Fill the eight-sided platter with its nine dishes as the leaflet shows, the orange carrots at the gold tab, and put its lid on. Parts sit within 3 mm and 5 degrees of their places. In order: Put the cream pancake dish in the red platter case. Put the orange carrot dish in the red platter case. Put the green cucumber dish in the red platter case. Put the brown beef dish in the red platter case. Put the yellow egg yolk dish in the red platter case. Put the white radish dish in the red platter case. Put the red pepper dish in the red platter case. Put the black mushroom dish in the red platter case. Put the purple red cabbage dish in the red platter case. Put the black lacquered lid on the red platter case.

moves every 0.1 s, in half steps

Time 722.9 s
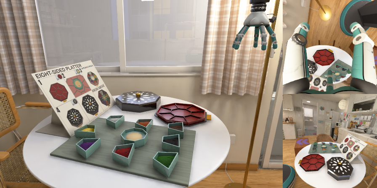C518 R633515481500600500439500421158t500410647i585472647m553573647r447573647l415472647e660377418

R502498498
B503500503
B510499510
B519499520
B529498529
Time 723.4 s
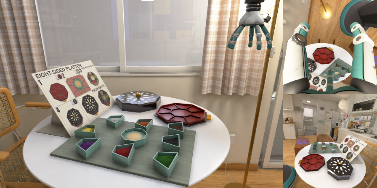C518 R625515482500600500442500419158t500410647i585472647m553573647r447573647l415472647e655376420

B537498537
B543498543
B546498547
B548498549
B547498549
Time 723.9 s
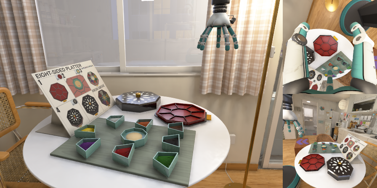C518 R587515484500600500456500410158t500410647i585472647m553573647r447573647l415472647e630377428

B545498546
B540498541
B534498535
B526499527
B517499517
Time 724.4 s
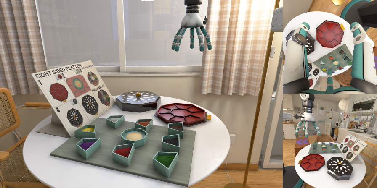C518 R559515482500600500468500405158t500410647i585472647m553573647r447573647l415472647e606376431

hold
hold
hold
hold
hold
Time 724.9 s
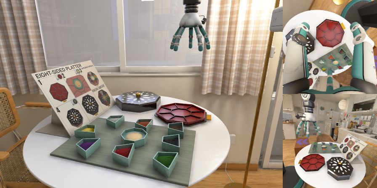C518 R558515481500600500469500405158t500410647i585472647m553573647r447573647l415472647e604376432

hold
hold
hold
hold
R502504500
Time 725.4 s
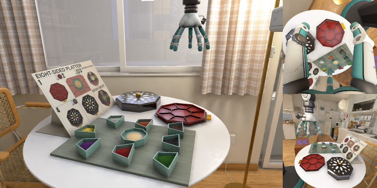C518 R558515481500600500469500405158t500410647i585472647m553573647r447573647l415472647e604376432

R502512500e500514500
R502522498e502526498
R502532498e502536498
R502540500e500540500
R502548500e498546504
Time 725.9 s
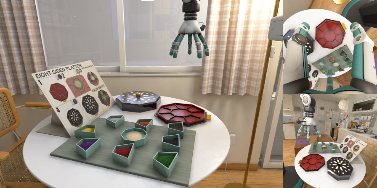C518 R558524482500600500469500405158t500410647i585472647m553573647r447573647l415472647e604384432

R502552500e496546506
R502546498e498544502
R502542498e500542500
R502538498e502542498
R502542500e500544500
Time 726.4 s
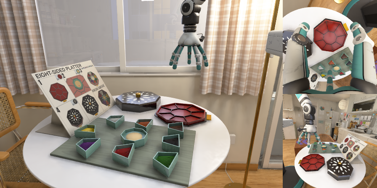C518 R558537481500600500469500405158t500410647i585472647m553573647r447573647l415472647e603396433

R502544500e500544502
R502540500e500542500
R502540500e500542500
R502538498e502542498
R502540498e502542498
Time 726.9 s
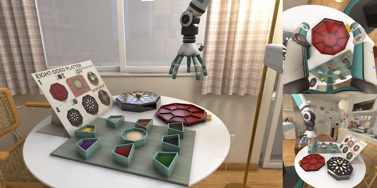C518 R558547481500600500469500405158t500410647i585472647m553573647r447573647l415472647e603408433

R502540500e500542500
R502540500e500542500
R502542500e500542500
R502542498e500542500
R502540498e500542500
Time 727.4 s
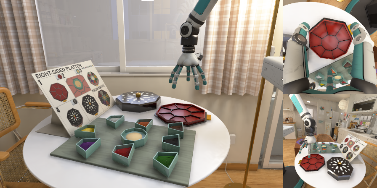C518 R558559481500600500469500405158t500410647i585472647m553573647r447573647l415472647e603419433

R502538500e500542500
R502538500e500540500
R502538500e500540500
R502538498e500540500
R502538498e502540498
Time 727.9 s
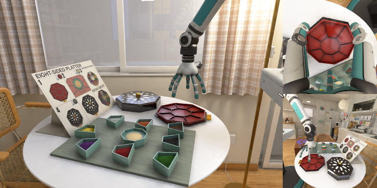C518 R558571481500600500469500405158t500410647i585472647m553573647r447573647l415472647e603430433

R502530500e504538494
R502522500e506530494
R502510500e504516496
hold
R502500500
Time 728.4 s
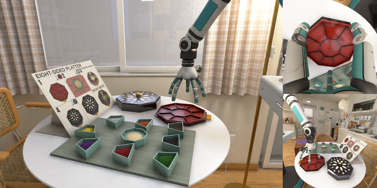C518 R558575482500600500469500405158t500410647i585472647m553573647r447573647l415472647e604436432

hold
hold
hold
R498496496t500503500i497501500m498498500r502498500l503501500
R491494487t500506500i494502500m496495500r504495500l506502500
R476494471500498500500t500509500i491503500m495493500r505493500l509503500
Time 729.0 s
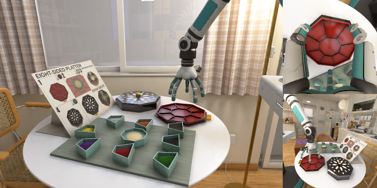C518 R557574480500600500469500405157t500414647i582473647m551570647r449570647l418473647e604436431

R459496454500496500500t500510500i491503500m494492500r506492500l509503500
R440496435500496500500t500509500i491503500m494492500r506492500l509503500
R426498420500496500500t500507500i490503500m494491500r506491500l510503500
R419498411500494502500t500505500i490503500m494491500r506491500l510503500
R417498409500494502500t500505500i490503500m494491500r506491500l510503500
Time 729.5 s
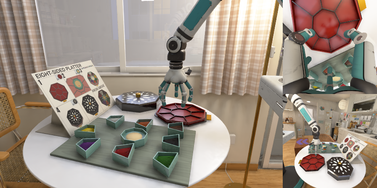C518 R538574460500600501473501404123t500428647i565479647m540555647r460555647l435479647e597436424

R417500407498494502500t500506500i496501500m498497500r502497500l504501500
R417500407498494500500t500507500i496501500m498497500r502497500l504501500
R417500409498494500500t500499500i496502500m498497500r502497500l504501500
R415502409498494502500t500509500i480507498m487483498r513483498l520507498
R415504409t500500499i499501500m499499500r501499500l501501500
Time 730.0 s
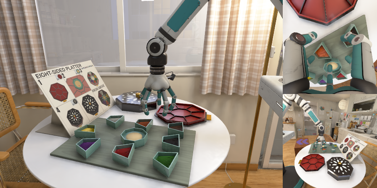C518 R515574435501600500478500402098t500437647i551483646m532544646r468544646l449483646e586440415

R417504409500496502500t500503500
R421504413500494502500t500502500i507498500m505506500r495506500l493498500
R426504420498494502500t500502500i504499500m503503500r497503500l496499500
R443502439498496502500i502499500
R460502458
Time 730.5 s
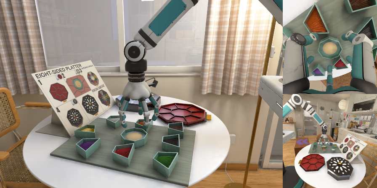C518 R496576415500600500482501402108t500438647i559481647m537550647r463550647l441481647e575448406

R479500477
R491498489498498500500
hold
R502498502
hold
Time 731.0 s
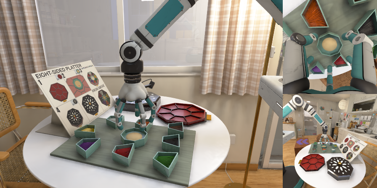C518 R493576412500600500483500401108t500438647i559481647m537550647r463550647l441481647e573449405

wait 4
R504496502
hold
hold
hold
R500502500
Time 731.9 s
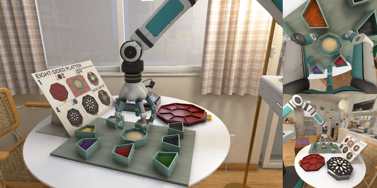C518 R493576412500600500483500401108t500438647i559481647m537550647r463550647l441481647e573449405

R500508500502502502500
R500518500
R500530500
R500540500
R500542500
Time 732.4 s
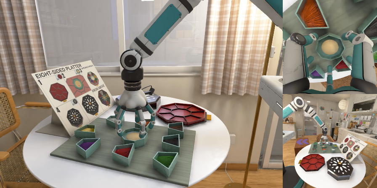C518 R493583412500600501482500402108t500438647i559481647m537550647r463550647l441481647e570452405

R502540502
R502534502t500502500i499500500m499499500r501499500l501500500
R504524502t500505500i496501500m497497500r503497500l504501500
R502512500
Rt500505500i496502500m497497500r503497500l504501500
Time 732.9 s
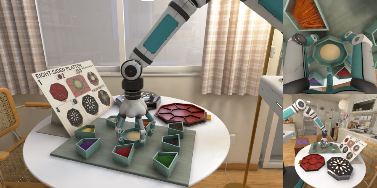C518 R493591412500600501482500402101t500442647i556482647m535548647r465548647l444482647e566457405

Rt500505500i496502500m497496500r503496500l505501500
Rt500505500i495502500
Rt500505500i500500499m497496500r500500499l505502500
Rt500499500m500499500l505502500
Rt500506499i492503499m495493499r505493499l508503499
Rt500519496i474508495m484478494r517477495l524508494
Rt500531491i459513487m475465485r525465487l539512485
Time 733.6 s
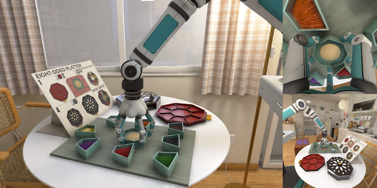C518 R493591412500600501482500402093t500447647i553483646m532544647r467545646l449484647e566457405

Rt500533489i456515483m472462481r528462483l544513482
Rl543513482
R504496502
R502490502
R502478500r529463483l543512482
R502458500
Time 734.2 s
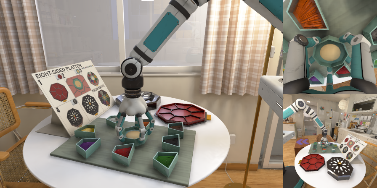C518 R493588412500600501482500402091t500449646i551483646m531544647r467544646l450485646e567456405

R506444504
R513450513
R525466525i458516483
R545482547
R562492566
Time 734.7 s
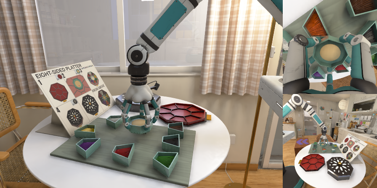C518 R500579419499600501482500402091t500449646i551483646m531544647r467544646l450485646e574448407

R576498580
R581498589
R585498591i458517483r529464483l543511482
R585498589
R587500589
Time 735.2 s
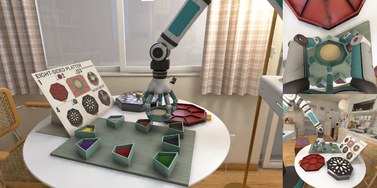C518 R521579443499600500482500402091t500449646i551483646m531544646r467545646l450485646e585441417

R585502591
R585508591
R585512589
R583514585
R576514580
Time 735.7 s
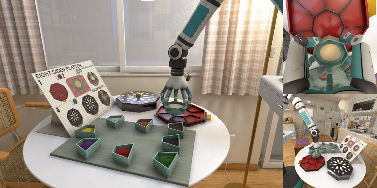C518 R543582466499600500482500402091t500449646i551483646m531544646r467545646l450485646e594439428

R561512563
R542510544i459518483r530464483l543510482
R523506525
R509500511
R504498502
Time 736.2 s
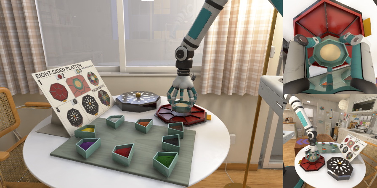C518 R551584475499600500482500402091t500449646i551483646m531544646r467545646l450484646e597440434

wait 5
R500498498i459519483r531465484l543510483
hold
hold
hold
R500498502
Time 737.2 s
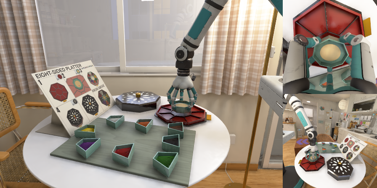C518 R551585475500600500482500402091t500449646i551483646m531544646r467545646l450484646e597440434

R500500504
R500506504
R500514504
R500516502500500498500
R502514502
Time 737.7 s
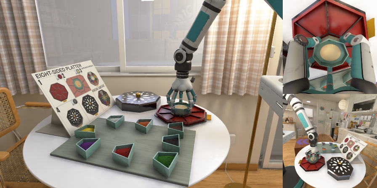C518 R551588476500600500482500402091t500449646i551483646m531544646r467545646l450484646e595442435

R502508500m472463481r532465483
R502506500
R502506500
R502506500
R502504500
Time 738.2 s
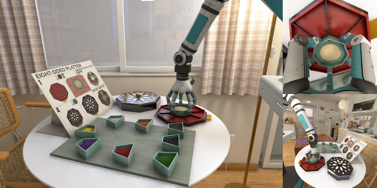C518 R551590476500600500482500402091t500449646i552484646m531544646r467545646l450485646e593444437

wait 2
R500500500t500522494i463515488m474466485r526471491l535508491
Rt500511500i486508500m485480496r517482497l513501500
Rt500489505i524495503m502503505r501504505l477490504
Rt500467502i552484490m516521503r485523502l449482491
R502504500t500467499i549484487m520528499r483524500l443482482
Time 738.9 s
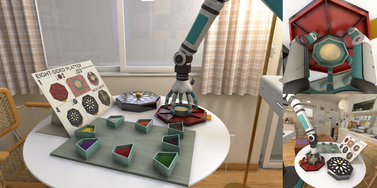C518 R551590476500600500482500402111t500434651i575477649m536550651r464552651l427475650e593444437

Ri536487482m516522496r486517497l462489481
Rt500490497m508511496r491510496
Ri510496492r495506498l492498494
Rt500496499
Rt500499500
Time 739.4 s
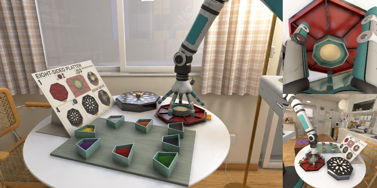C518 R551591476500600500482501402158t500410647i611464631m552572647r447573647l388464630e593444437

R502494498
R502486498
R500470498500502500500
R498454498500504500500
R494452492498508500500t500504500m498497500r502497500
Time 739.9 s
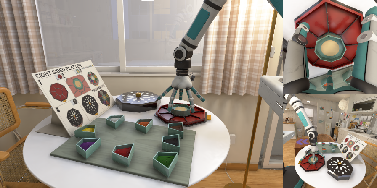C518 R550585476500600501481501402158t500410647i612464630m552572647r447573647l387463629e596441434

R487462485498518500500t500507500m496494500r504494500
R477478477496528500500t500509500m495493500r506492500
R470492470496538502500t500510499m494492499r506492499
R466498466496544502500t500509499m494492499r506492499
R464498462494546502500t500507500m494492500r506492500
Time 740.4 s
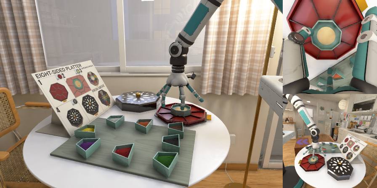C518 R543580468500600497450497413132t500425646i612464630m543560646r456560647l387463629e596439430

R462498462494548502500t500506500m494492500r506492500
R462500462494548502500t500506500m494491500r506491500
R464500460496548504500t500507500m494491500r507491500
R464498462496548504500t500507500m493491500r507491500
R464498462496548504500t500508500m493491500r507491500
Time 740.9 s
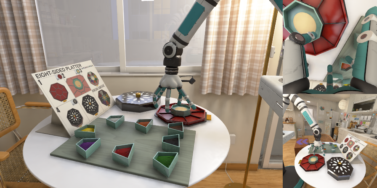C518 R532580458496600494417493444104t500436647i612464630m534547646r466547647l387463629e592440426

R462500462496546504500t500508500m493491500r507491500
R464500464496546506500t500508500m493490500r507491500
R466498464496546506500t500508500m493490500r507491500
R468500464498544504500t500509500m493490500r507490500
R468500466498542504500t500510500m493491500r507490500
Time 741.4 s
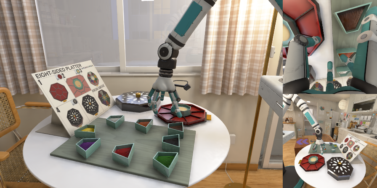C518 R522580448490599495402489483071t500449647i612464630m523532647r476533647l387463629e589440422

R468502466498540506500t500510500m493491500r507490500
R470502468498540506500t500511500m493491500r507491500
R472502470498538504500t500511500m493490500r507491500
R472500470500536504500t500511500m493490500r507491500
R473502472500534504500t500511500m493490500r507490500
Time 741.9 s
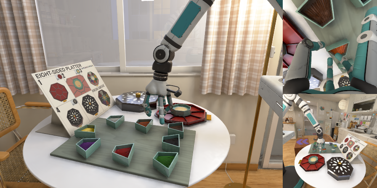C518 R513581439485599499403485519037t500467647i612464630m513518647r487519647l387463629e585441418

R477502475500532504500t500511500m497495500r503495500
R481502479500526504500t500511500m498496499r503495499
R485500483500520504500t500510500
R493500490500512502500t500505500
R498498496500506502500t500503500
